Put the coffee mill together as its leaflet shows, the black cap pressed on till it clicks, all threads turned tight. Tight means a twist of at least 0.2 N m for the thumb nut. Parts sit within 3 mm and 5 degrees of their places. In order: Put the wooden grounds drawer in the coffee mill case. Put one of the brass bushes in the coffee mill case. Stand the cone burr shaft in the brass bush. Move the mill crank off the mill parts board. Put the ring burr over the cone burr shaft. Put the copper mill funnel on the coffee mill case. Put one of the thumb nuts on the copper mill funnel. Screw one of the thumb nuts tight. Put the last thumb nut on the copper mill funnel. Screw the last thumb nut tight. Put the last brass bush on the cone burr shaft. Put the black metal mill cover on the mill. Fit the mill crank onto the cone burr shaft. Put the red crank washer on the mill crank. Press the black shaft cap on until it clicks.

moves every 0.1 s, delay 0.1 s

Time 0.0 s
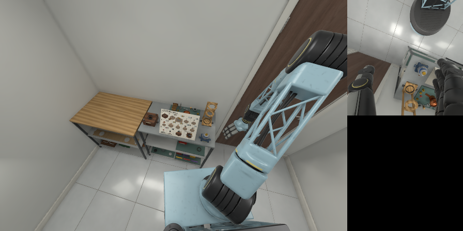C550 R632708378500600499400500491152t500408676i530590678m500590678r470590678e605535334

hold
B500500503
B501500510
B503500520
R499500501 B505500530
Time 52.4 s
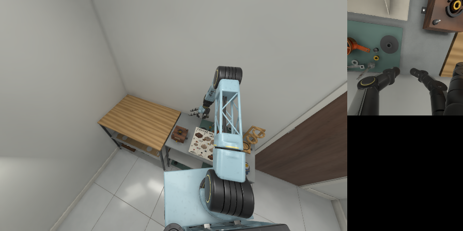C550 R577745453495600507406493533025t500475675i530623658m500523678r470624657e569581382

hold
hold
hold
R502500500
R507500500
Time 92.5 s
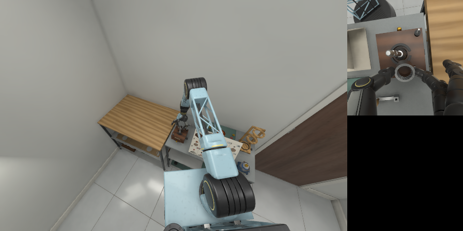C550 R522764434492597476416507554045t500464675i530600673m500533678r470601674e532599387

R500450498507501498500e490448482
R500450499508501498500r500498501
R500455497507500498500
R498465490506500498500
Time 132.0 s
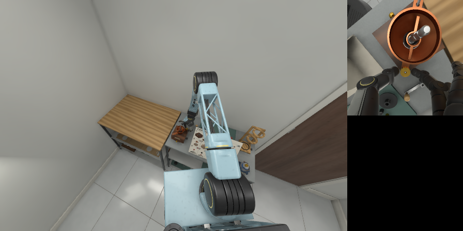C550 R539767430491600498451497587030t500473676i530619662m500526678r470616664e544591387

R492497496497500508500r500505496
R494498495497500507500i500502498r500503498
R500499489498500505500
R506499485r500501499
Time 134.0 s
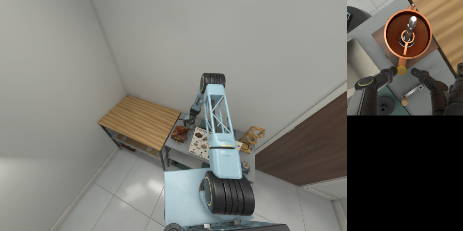C550 R537766432480598493452496587034t500468677i530625657m500525678r470625657e554593388

R493500495t500509498
R504500486t500510498
R511500480
R512500480t500501500
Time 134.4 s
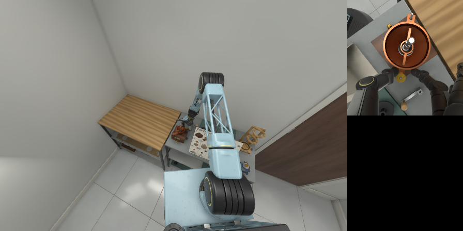C550 R535766429480598493452496588028t500473675i530625657m500525678r470625657e553592387

R510500493t500497501
R509500506
R512500511
R516500509m500496499
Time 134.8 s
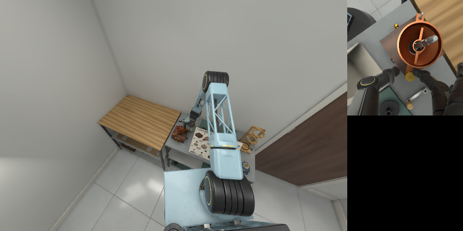C550 R539766426480598494452496587032t500474676i530625657m500529679r470625657e558591387

R519501503t500499500m500494499
R517501500m500492498
R506501506m500491498
R494501515m500491498
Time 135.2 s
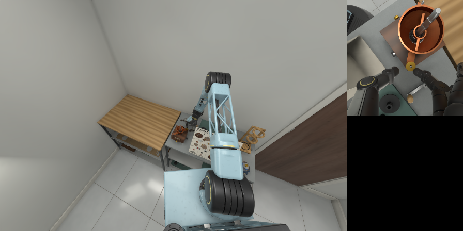C550 R545766428480598494452496588034t500473676i530625657m500530679r470625657e561591387

R488500521
R488500520m500501500
R491500507m500503501
R492500493e492498500
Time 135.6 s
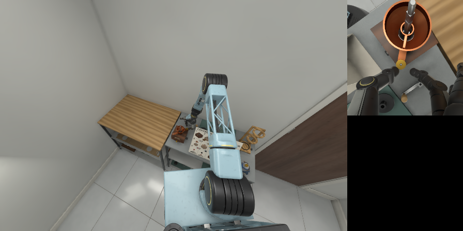C550 R542766435480598493452496588028t500471676i530625657m500522677r470625657e557595388

R487500489t500503499
R483500490m500501500
R481500496t500505499
R484500500t500507499
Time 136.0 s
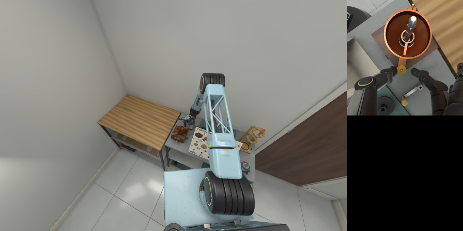C550 R538766432480598493452496587034t500467677i530625657m500525678r470625657e553593388

R493500495t500509498
R503500488t500509498
R506500489t500508498
Rt500501500
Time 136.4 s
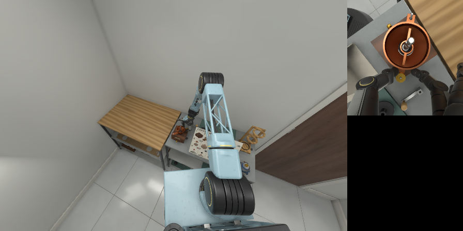C550 R535766429480598493452496588029t500473675i530625657m500525678r470625657e553592387

R500500499t500498501
Rt500496501
hold
hold
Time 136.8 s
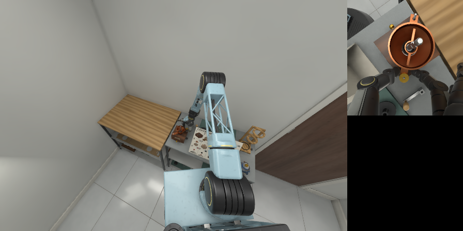C550 R535766428480598493452496588028t500474676i530625657m500525678r470625657e554591387

R501500500
R501500500
hold
hold
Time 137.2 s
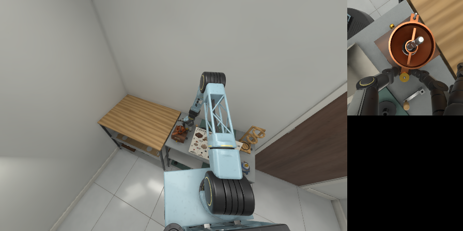C550 R536766428480598493452496588030t500472676i530625657m500525678r470625657e554591387

hold
R505500490
R510500484
R511500493
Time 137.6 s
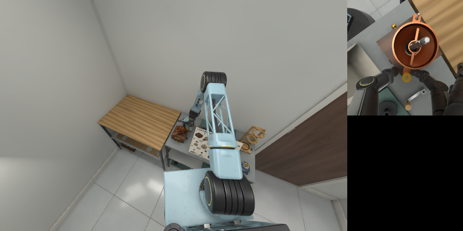C550 R537766425480598493452496588030t500472676i530625657m500526678r470625657e555591387

R509500506
R512501511m500494499
R517501510
R519500504m500492498
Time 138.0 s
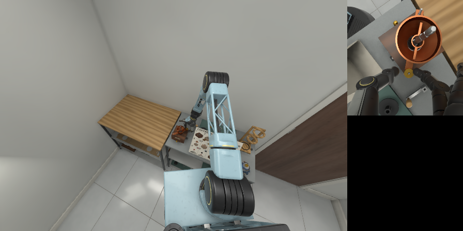C550 R541766427480598494452496587035t500472676i530625657m500531679r470625657e558591387

R516500500m500491497
R505500506m500490497
R494501515m500491498
R489501521m500497500
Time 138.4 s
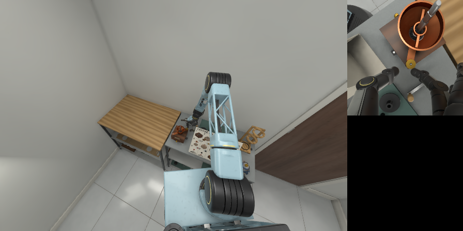C550 R545766430480598494452496588027t500472676i530625657m500523677r470625657e561592387

R488500519m500502501
R491499507m500504501
R492500493
R488500489t500502500
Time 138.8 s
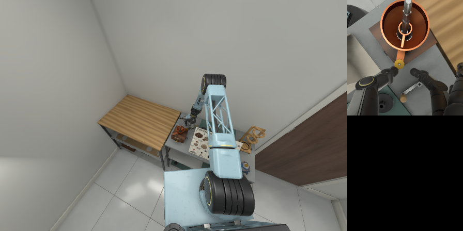C550 R541766435480598493452496587030t500471676i530625657m500524678r470625657e556595388

R483500490
R481500496t500504499
R482500499
R493500494t500508498
